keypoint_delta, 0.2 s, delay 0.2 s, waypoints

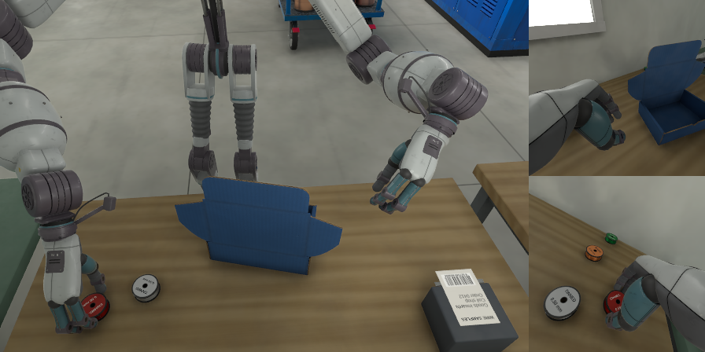R -367 714 344, 10 100 0, -2 0 -100, 53, tips 22 20 153, 30 94 155, 6 94 155. L 244 578 528, -46 89 3, 19 7 98, 27, tips 21 -34 153, 30 -82 154, 6 -82 154. Base. Camera 1542, -1 70 71, 100 1 0

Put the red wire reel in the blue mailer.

R500498500501500481501500519t502530493i500481496m500490497 L499499501501500495503501504t501500500i500499501m500499500 B500500500
